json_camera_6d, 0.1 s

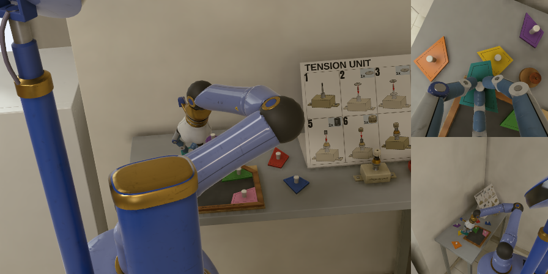R -43 36 1694, -13 56 82, 99 14 6, 11, tips 0 -12 146, 12 7 146, -12 7 146. Camera 994, -7 -85 -52
{"arm": {"position": [-0.043, 0.036, 1.694], "rotation": [0.084, -0.818, 0.569, 0.988, 0.143, 0.059], "gripper": 0.011, "thumb": [0.000, -0.012, 0.146], "index": [0.012, 0.007, 0.146], "middle": [-0.012, 0.007, 0.146]}}

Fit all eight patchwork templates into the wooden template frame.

{"arm": {"position": [-0.030, 0.043, 1.681], "rotation": [-0.073, -0.809, 0.584, 0.977, 0.058, 0.203], "gripper": 0.000, "thumb": [0.000, -0.009, 0.144], "index": [0.007, 0.004, 0.143], "middle": [-0.007, 0.004, 0.143]}}
